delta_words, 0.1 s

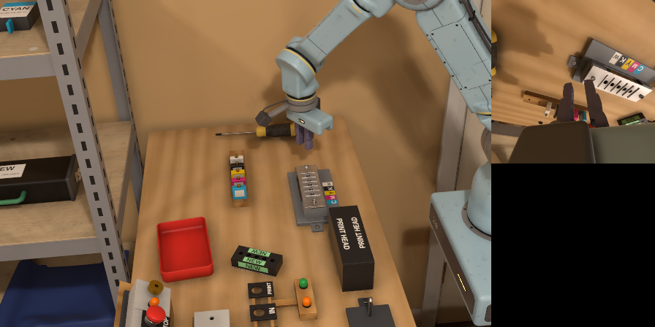R 71 808 1240, 0 100 1, 63 1 -78, 16. Base. Camera 1755, -4 57 82, 100 7 0

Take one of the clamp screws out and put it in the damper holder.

R right 4 down 5 near 17 cw 25 B500500500
